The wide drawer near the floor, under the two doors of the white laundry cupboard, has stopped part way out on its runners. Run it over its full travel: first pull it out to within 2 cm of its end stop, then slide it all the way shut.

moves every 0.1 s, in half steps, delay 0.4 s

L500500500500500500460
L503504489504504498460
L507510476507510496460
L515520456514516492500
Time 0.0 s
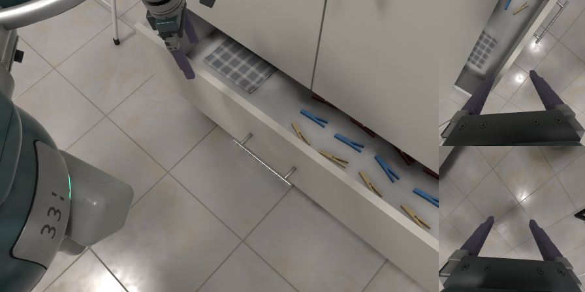C562 R483655215511599511503511401080e429601179 L465662384513599501494502400080e402606391

L522528439519522490460
L521532432521524489467e549474510
L518530440519522490500e543506500
L517528448518520491500e529554482
L520530444518522491500e523584467
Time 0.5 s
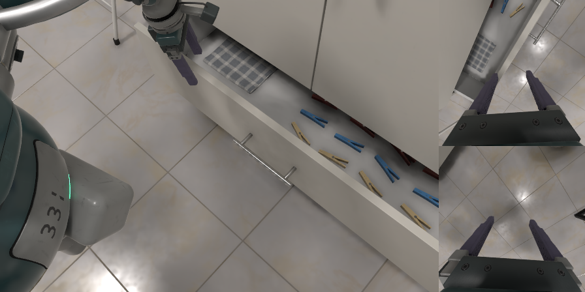C562 R483655215511599511503511401080e429601179 L467664379517598507487509401059e403605391

L525538432521528489500e525600450
L529542428523528488500
L525534441518522491500
L519524458511516492500e531522477
L514518472508512494500e548482504
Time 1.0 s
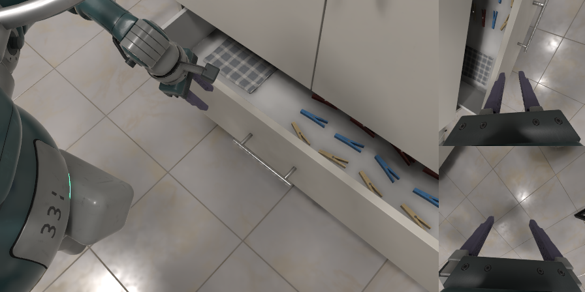C562 R483655215511599511503511401080e429601179 L472672364528594520470528409030e412611389

L512516480509510495500e568460513
L510518481510510497500e576456507
L511520478510510497500e578458497
L514524475509512495500e581460486
L514528475509514495500e582464475
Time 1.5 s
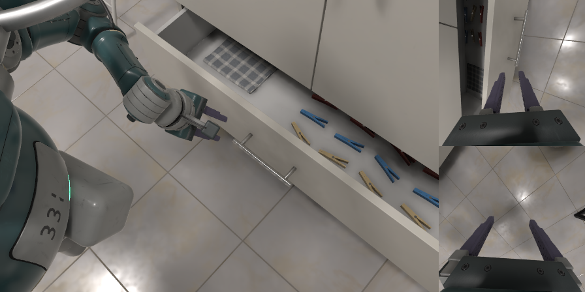C562 R483655214511599511503511401080e429601179 L477679351538588527458542420030e421623381

L516530478512514496500e578472463
L518528479512514496500e567482455
L521530480513514495500e560490447
L530542479517518493500e562494433
L536550483519520492500e555498425
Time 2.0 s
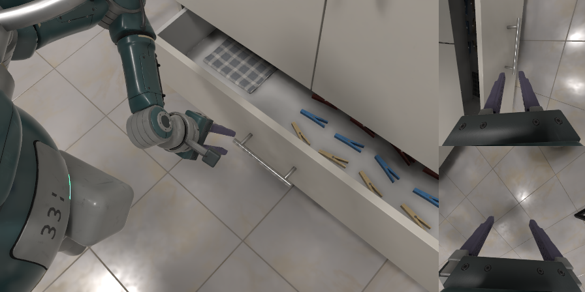C562 R483655214511599511503511401080e429601179 L481685346545584530453551428030e441614379

L535544493511514494500e533504444
L525532500505506497500e513506470
L512516505e502504492
hold
hold
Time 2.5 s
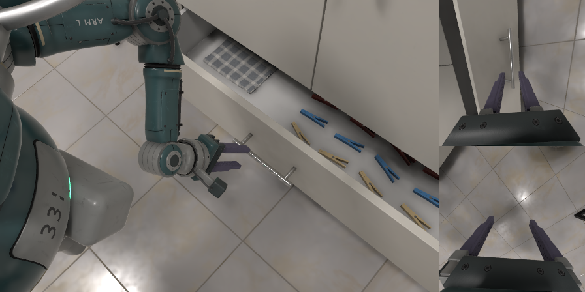C562 R483655214511599511503511401080e429601179 L489695341555577534447563443030e457611364

hold
L500502500
L507514505
L516526509
L524536515e501510486
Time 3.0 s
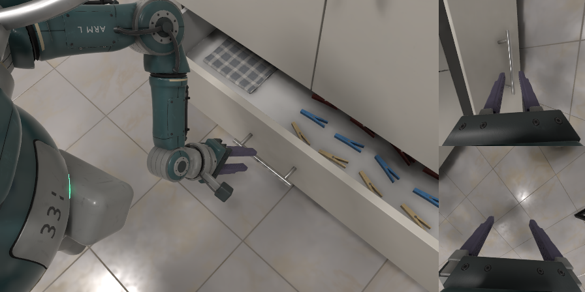C562 R483655215511599511503511401080e429601179 L491698342555576534447564444030e458612360

L528538514
L525534514
L519526510498500501470
L511516508
L505510504
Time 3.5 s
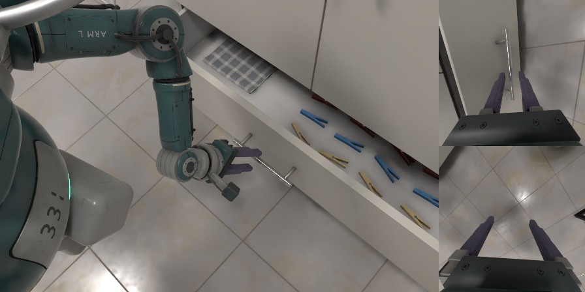C562 R483655215511599511503511401080e429601179 L494703344555576534447564444030e458614359

hold
L500502500
hold
hold
L497504495500500500500
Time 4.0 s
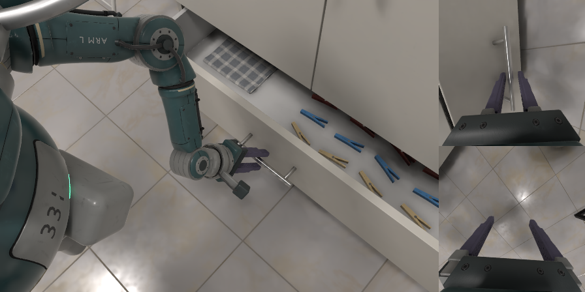C562 R483655215511599511503511401080e429601179 L498708346555576534447563444022e458616357

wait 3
L490504490
L482504480
L468504465498500501500
L453504450
L443504440497500504500
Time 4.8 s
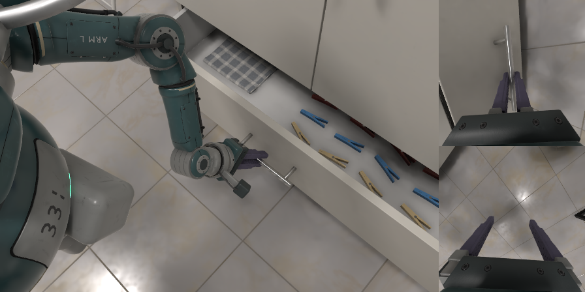C562 R483655215511599511503511401080e429601179 L498708347555576534447564444012e458616357

L438504435496500505500
L441504436
L444504442496500505500e500516470
L447504442
L447504442496500505500
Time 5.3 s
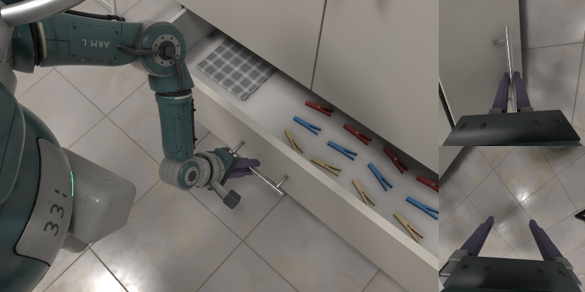C562 R483655215511599511503511401080e429601179 L492708341555576534447564444012e457619354

L443504440
L442504438494502506500
L446504441
L453504450
L465504460496500502500
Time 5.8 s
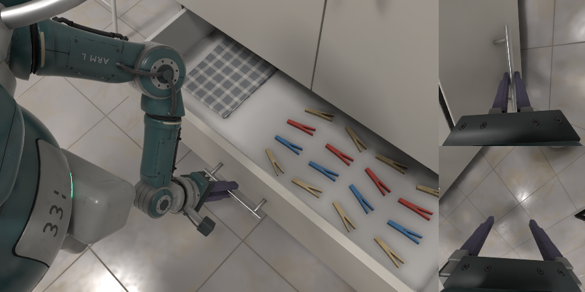C562 R483655215511599511503511401080e429601179 L480708328554578533446562443012e456623347

L476504472
L486504482496500502500
hold
hold
hold
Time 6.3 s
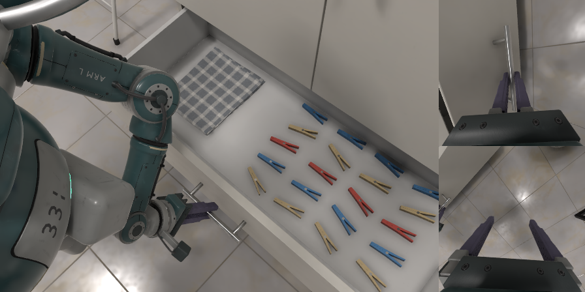C562 R483655215511599511503511401080e429601179 L469708317553579531444560443012e454628340

hold
L492504489
L490504485
L486504482
L485504481496500502500
L482504480
L482504480
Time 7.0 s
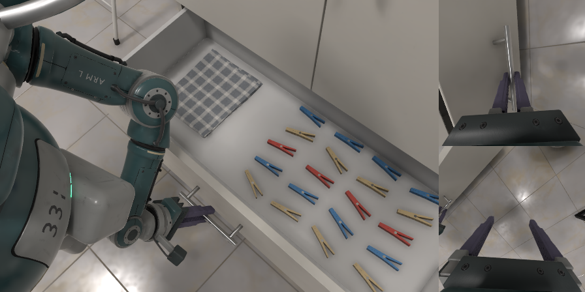C562 R483655215511599511503511401080e429601179 L468708315553579531444560442012e453629338

L484504479
L485504481
L485504481
L485504481
L484504479
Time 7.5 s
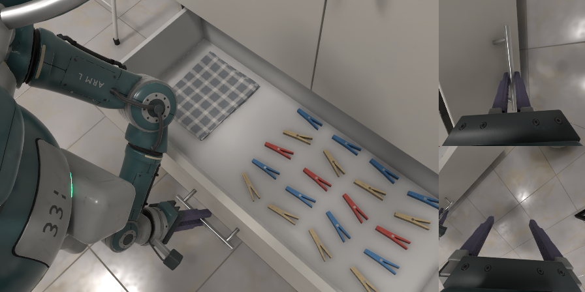C562 R483655215511599511503511401080e429601179 L466708313552579531444560442012e452630337

L484504479495500503500
L482504478
L477504474
L492502489498500501500
hold
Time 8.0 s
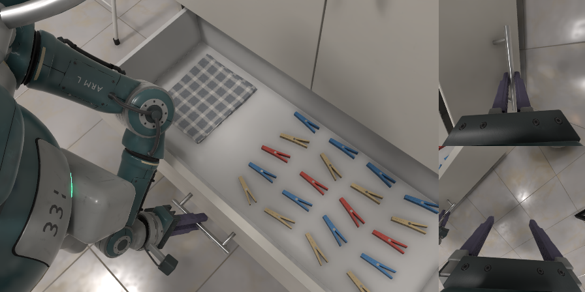C562 R483655215511599511503511401080e429601179 L464708312553579531444560442012e451630335

hold
hold
hold
hold
L500504496496500502500
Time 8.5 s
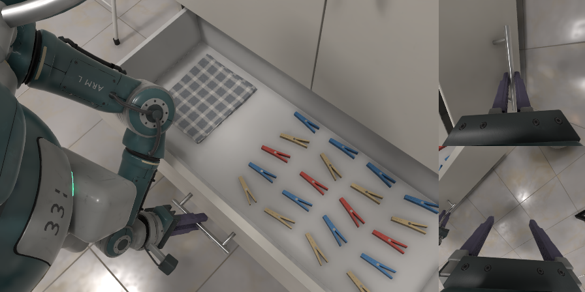C562 R483655215511599511503511401080e429601179 L464708312552579531444559442012e451630335

L510504506
L527504524498500501500
L547504545
L572504571503500496500
L587504587504500495500
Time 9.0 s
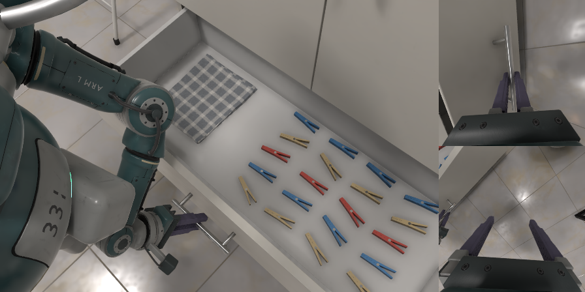C562 R483655215511599511503511401080e429601179 L464708312552580530444559442012e452630335

L592504591506500494500
L586504585506500494500
L580504577
L576504575504500495500
L575504573504500495500e505478527
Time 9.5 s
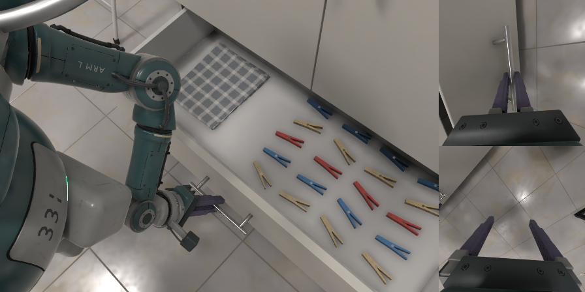C562 R482655214511599511503511401080e429601179 L476708323552580530444559442012e456625345

L577504577504500495500e504482520
L581506579504500495500e502486517
L578506578504500495500
L571506569504500495500
L558506557
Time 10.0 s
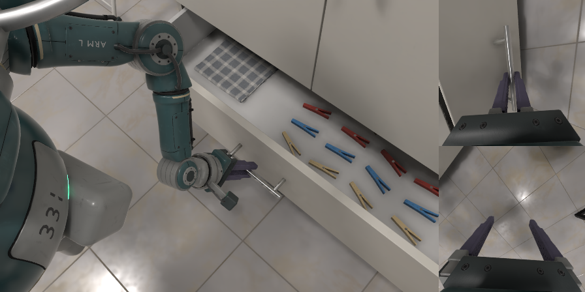C562 R482655214511599511503511401080e429601179 L494708342554577532445562444012e458617355

L546506543501500497500e490512503
L533506532501500497500e489514501
L526506523
L521506518
L517506516
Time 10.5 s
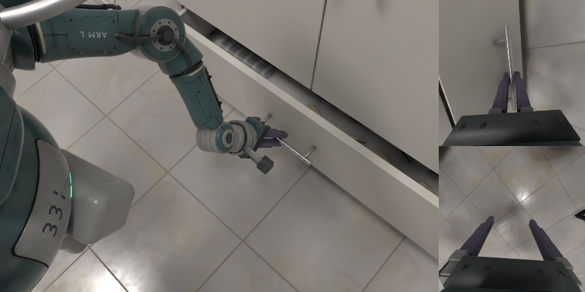C562 R483655215511599511503511401080e429602179 L510708359556575535447565446012e458615359

L514506513502500499500
L512506510
L505506504
hold
L494506492
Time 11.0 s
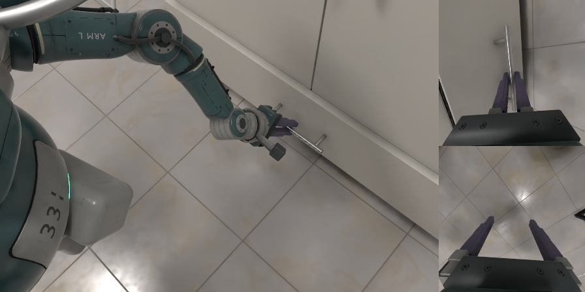C562 R483655215511599511503511401080e429601179 L517708366557574535447566446012e457616359

hold
hold
L496502497
hold
hold
hold
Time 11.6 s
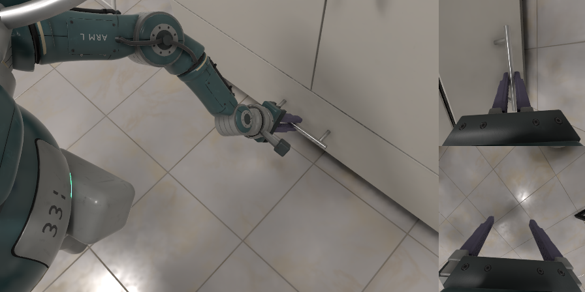C562 R483655215511599511503511401080e429601179 L519708369557574536448566446012e457617358

L497500499
hold
hold
hold
hold
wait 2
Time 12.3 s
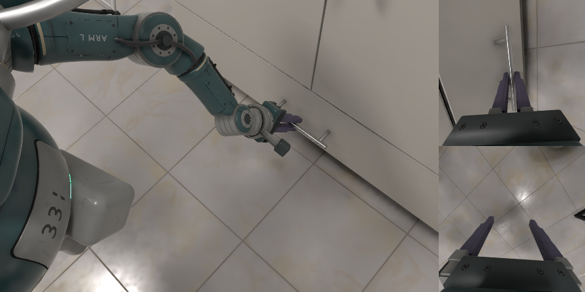C562 R483655215511599511503511401080e429601179 L519708369557574536448566446012e457617358

hold
L497500499500500500518
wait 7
L500500500
L491494491
L479484482500500500540
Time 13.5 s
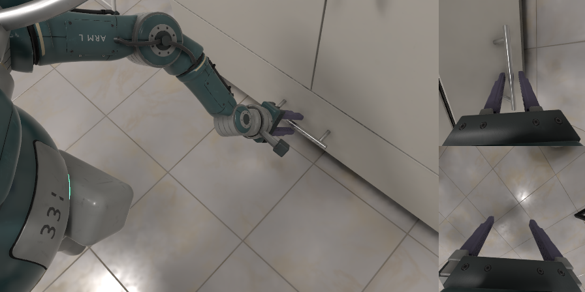C562 R483655214511599511503511401080e429601179 L519708368557574536448566446030e457617358

L466466475500500500540
L455448472500500500540
L443438465500500500540
L435436455500500500540e499458532
L432444450500500500540e502468517
L436454448500500500533e505480504
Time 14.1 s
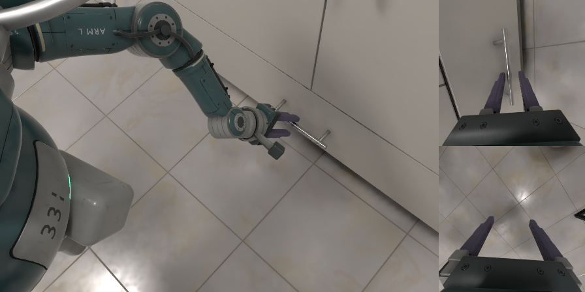C562 R483655214511599511503511401080e429601179 L516705366557574536448566446030e457613362

L448468458
L463480470
L480492484
hold
hold
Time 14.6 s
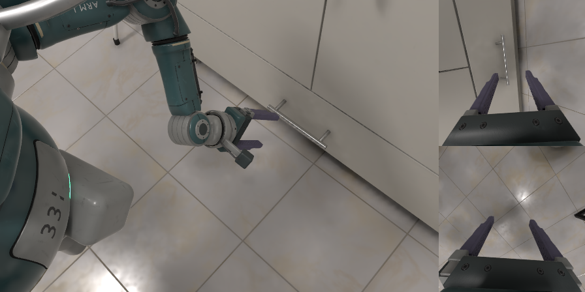C562 R483655215511599511503511401080e429601179 L500690354558574535448566446066e456604369

hold
hold
hold
hold
hold
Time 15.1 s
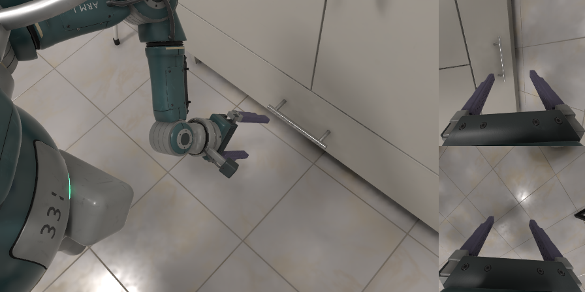C562 R483655215511599511503511401080e429601179 L495687350557574535448566446080e457604368

hold
hold
hold
hold
hold
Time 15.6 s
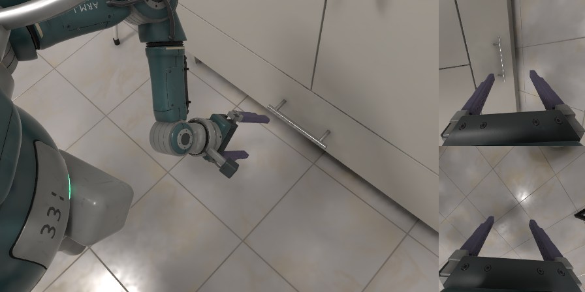C562 R483655215511599511503511401080e429601179 L495687350557574535448566446080e457604368

hold
hold
hold
hold
hold
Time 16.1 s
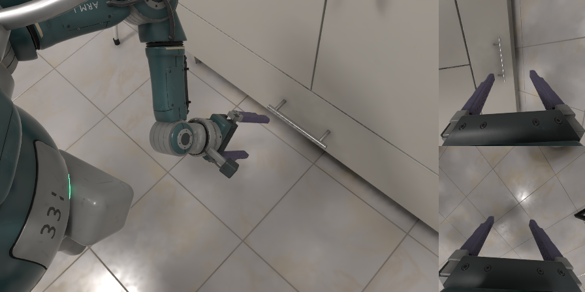C562 R483655215511599511503511401080e429601179 L495687350557574535448566446080e457604368

done
